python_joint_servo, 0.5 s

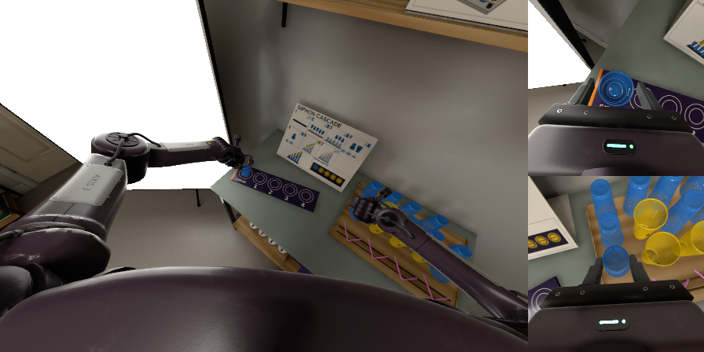R joints 3 55 -35 101 -18 -65 -71, 470 -385 873, 43 -42 -80, -70 -72 0, 48. L joints 73 24 -115 62 -25 -19 -59, 678 157 873, 57 -6 -82, -10 -99 0, 77. Torso joints 864. Base. Camera 128 5 1563, 56 5 -83, 9 -100 0
right.servo_j([0.046, 0.964, -0.614, 1.765, -0.314, -1.133, -1.240])
right.gripper.move(0.048)
left.servo_j([1.282, 0.420, -2.013, 1.075, -0.440, -0.323, -1.035])
left.gripper.move(0.077)
torso.move(0.864)
base.move(0.000, 0.000, 0.000)

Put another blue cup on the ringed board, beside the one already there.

right.servo_j([0.160, 0.820, -0.591, 1.820, -0.584, -1.105, -1.419])
right.gripper.move(0.047)
left.servo_j([1.424, 0.632, -2.012, 1.385, -0.450, -0.385, -1.074])
